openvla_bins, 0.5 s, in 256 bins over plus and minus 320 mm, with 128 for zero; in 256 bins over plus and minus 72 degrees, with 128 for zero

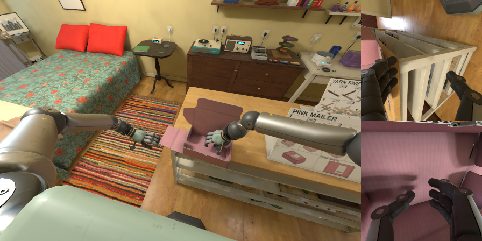R 179 133 775, -26 40 88, -90 -42 -8, 26, tips 0 -22 144, 23 21 147, 0 21 146, -23 22 146. L -168 155 852, 76 53 37, -61 41 68, 95, tips 0 58 146, 23 -54 147, 0 -55 147, -23 -55 147. Base. Head 15 49. Camera 1533, 0 -65 -76

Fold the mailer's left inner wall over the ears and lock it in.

128 128 128 128 128 128 53 128 128 128 128 128 128 128 128 128 128 128 128 145 105 101 128 132 132 152 128 123 128 128 130 128 128 131 128 128 131 128 128 128 128 128 128
